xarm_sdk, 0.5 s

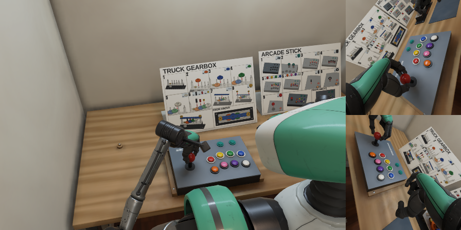R 420 -147 126, 0 1 -100, 76 65 1, 29, tips 16 17 107, 16 77 107, 6 44 75, -10 40 66, -21 39 60. L 431 153 106, 0 0 -100, -76 65 1, 26, tips 15 -27 124, 24 -68 125, 6 -68 125, -10 -43 56, -22 -42 51. Base. Camera -159 308 789, 77 -13 -63, -18 -98 -2
right.set_servo_cartesian([419.7, -147.1, 125.7, 179.6, -0.1, 130.5])
right.set_gripper_position(256)
right.move_thumb(16.0, 16.6, 106.9)
right.move_index(16.3, 77.3, 107.4)
right.move_middle(6.4, 43.7, 74.6)
right.move_ring(-10.1, 40.2, 66.0)
right.move_little(-21.0, 38.8, 60.0)
left.set_servo_cartesian([431.0, 153.2, 105.6, 179.6, 0.0, -130.4])
left.set_gripper_position(231)
left.move_thumb(15.2, -27.0, 123.8)
left.move_index(23.7, -68.4, 125.1)
left.move_middle(5.9, -67.9, 124.7)
left.move_ring(-10.2, -43.2, 55.9)
left.move_little(-22.1, -42.2, 50.6)
base.move(0.0, 0.0, 0.0)

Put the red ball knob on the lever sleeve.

right.set_servo_cartesian([420.1, -147.0, 125.7, 179.6, -0.1, 130.5])
right.set_gripper_position(254)
right.move_thumb(15.2, 16.9, 106.9)
right.move_index(16.1, 77.4, 107.2)
right.move_middle(5.7, 43.8, 75.0)
right.move_ring(-10.2, 40.3, 65.6)
right.move_little(-20.6, 38.9, 60.0)
left.set_servo_cartesian([432.5, 153.0, 103.9, 179.6, 0.0, -155.4])
left.set_gripper_position(97)
left.move_thumb(18.2, -54.9, 112.8)
left.move_index(21.7, -53.1, 120.5)
left.move_middle(5.8, -56.1, 120.6)
left.move_ring(-10.4, -43.4, 55.8)
left.move_little(-21.7, -42.2, 50.6)
